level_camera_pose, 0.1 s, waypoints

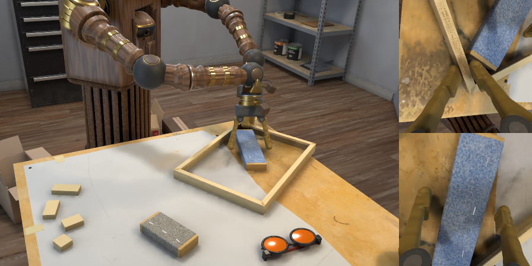R 171 578 1028, 3 93 -36, -100 0 -8, 100. L 180 573 1165, -6 88 -47, -56 -42 -71, 16. Camera 602, 2 47 88, 100 -4 0
R543645507503593464400500492100 L545643541494588453444458429016

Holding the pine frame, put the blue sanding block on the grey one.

R543645507503593464400500492060 L545643541494588453444458429012
